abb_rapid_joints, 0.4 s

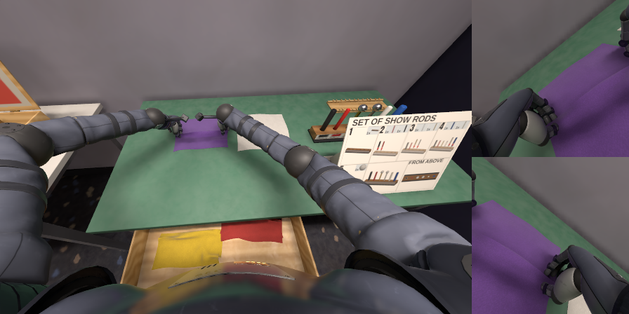R joints 59 -1 -61 53 20 -63 51, 696 31 816, 4 3 -100, 100 3 4, 15, tips 16 29 124, 21 56 125, 4 62 127, -13 54 121, -27 55 109. L joints 84 38 -112 73 56 -37 62, 686 246 814, 3 -3 -100, -100 -2 -3, 3, tips 15 -33 123, 21 -50 123, 5 -50 122, -12 -55 122, -28 -57 109. Torso joints 678. Base. Head -3 54. Camera 122 -4 1380, 58 -3 -81, -5 -100 0
T_ROB_R: MoveAbsJ [58.5,-1.1,-61.2,52.6,20.0,-62.6,50.8], vmax, fine, tool0;
T_ROB_R: g_MoveTo 15.3;
T_ROB_R: Set_thumb [15.6,28.7,123.9];
T_ROB_R: Set_index [21.0,55.7,124.9];
T_ROB_R: Set_middle [3.7,62.2,126.6];
T_ROB_R: Set_ring [-12.7,53.6,121.4];
T_ROB_R: Set_little [-27.2,55.3,109.2];
T_ROB_L: MoveAbsJ [83.6,37.8,-111.8,73.4,55.9,-36.5,62.4], vmax, fine, tool0;
T_ROB_L: g_MoveTo 2.6;
T_ROB_L: Set_thumb [15.2,-32.7,123.2];
T_ROB_L: Set_index [21.1,-50.2,122.9];
T_ROB_L: Set_middle [4.8,-50.2,121.9];
T_ROB_L: Set_ring [-12.5,-55.1,122.0];
T_ROB_L: Set_little [-27.9,-57.3,109.4];
Set_torso [678.2];
Set_base [0.0,0.0,0.0];
Set_head [-3.0,54.3];

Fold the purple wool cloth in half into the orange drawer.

T_ROB_R: MoveAbsJ [58.4,-1.2,-61.2,52.0,20.3,-62.5,50.7], vmax, fine, tool0;
T_ROB_R: g_MoveTo 7.4;
T_ROB_R: Set_thumb [15.6,28.1,124.0];
T_ROB_R: Set_index [20.9,49.8,122.6];
T_ROB_R: Set_middle [4.6,50.6,121.8];
T_ROB_R: Set_ring [-12.7,55.2,121.4];
T_ROB_R: Set_little [-27.3,57.1,109.2];
T_ROB_L: MoveAbsJ [83.3,37.7,-111.8,73.0,56.0,-36.3,62.3], vmax, fine, tool0;
T_ROB_L: g_MoveTo 5.0;
T_ROB_L: Set_thumb [15.0,-30.8,123.4];
T_ROB_L: Set_index [21.1,-50.0,122.9];
T_ROB_L: Set_middle [4.8,-50.6,122.5];
T_ROB_L: Set_ring [-12.5,-55.0,122.0];
T_ROB_L: Set_little [-27.9,-57.2,109.5];
Set_base [-0.1,0.0,0.0];
